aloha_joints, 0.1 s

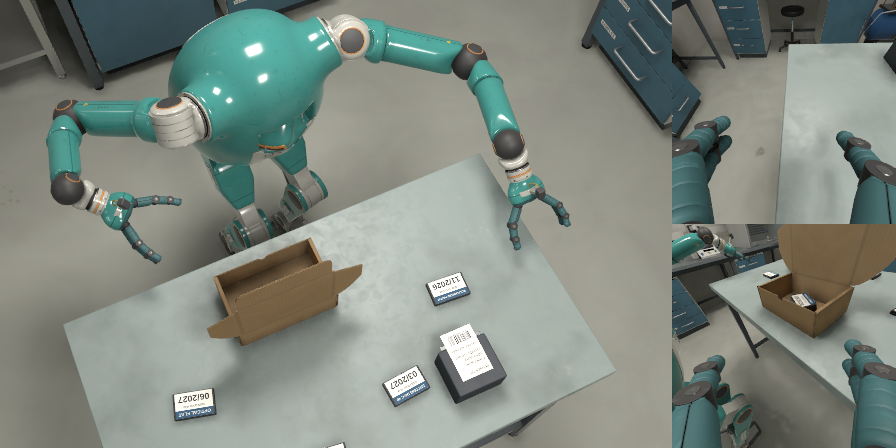R joints -34 32 78 136 132 -76 42, 218 -392 972, 67 58 -47, 62 -78 -7, 126, tips 0 -75 146, 12 74 147, -12 74 147. L joints 70 68 -29 89 -127 56 -68, 733 346 922, 78 -8 -62, -17 -98 -8, 116, tips 0 67 146, 12 -66 147, -12 -66 146. Torso joints 388. Base. Camera 1075 -547 2620, -35 27 -90, 59 81 1
[1.229, 1.187, -0.507, 1.553, -2.217, 0.982, -1.183, 0.92, 0.000, 0.067, 0.146, 0.012, -0.066, 0.147, -0.012, -0.066, 0.146, -0.593, 0.553, 1.363, 2.377, 2.304, -1.332, 0.733, 1.00, 0.000, -0.075, 0.146, 0.012, 0.074, 0.147, -0.012, 0.074, 0.147, 0.388, 0.000, 0.000, 0.000]

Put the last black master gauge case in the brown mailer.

[1.229, 1.188, -0.507, 1.560, -2.221, 0.986, -1.177, 0.92, 0.000, 0.067, 0.145, 0.012, -0.066, 0.147, -0.012, -0.066, 0.146, -0.592, 0.551, 1.363, 2.372, 2.306, -1.336, 0.728, 1.00, 0.000, -0.075, 0.146, 0.012, 0.074, 0.147, -0.012, 0.074, 0.147, 0.388, -0.018, -0.017, -0.037]
